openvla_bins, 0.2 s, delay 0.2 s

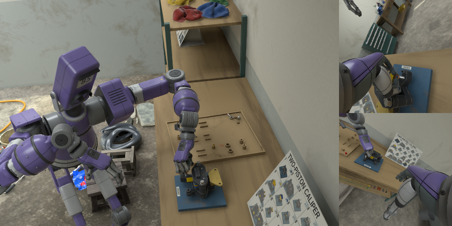R -229 229 1359, 8 83 56, 99 1 -16, 96, tips 15 -12 123, 21 106 124, 4 106 125, -13 107 122. L 76 248 1618, 34 87 34, 59 -49 65, 6, tips 17 -32 107, 18 -61 108, 6 -44 67, -10 -41 60. Base. Camera 2014, -7 -83 -55

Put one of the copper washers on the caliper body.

128 128 128 128 128 128 255 128 128 128 128 128 128 128 128 128 128 128 128 127 128 129 128 128 128 6 128 128 128 128 128 128 128 128 128 128 128 128 128 128 128
